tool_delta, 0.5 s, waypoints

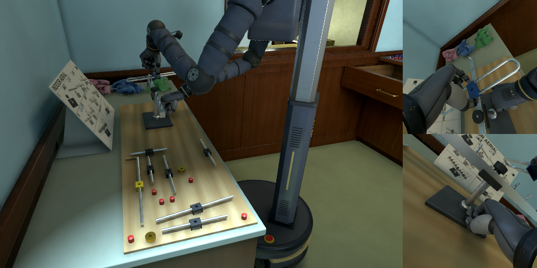R -177 507 1152, -34 93 -11, -90 -35 -25, 0, tips 34 67 99, 20 42 63, 5 40 64, -10 37 58, -22 37 55. L -208 312 1176, 0 100 -1, 49 -1 -87, 24, tips 15 -20 124, 16 -73 125, 6 -45 63, -10 -42 56, -22 -41 51. Base. Camera 1298, 0 46 89, 100 1 0

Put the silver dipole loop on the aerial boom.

R497492513502498500500t499491507i500499501m500500500r500500500l500500501 L507400512501500527485t501485497i502515497m500500500r500501500l501501501 B500500500
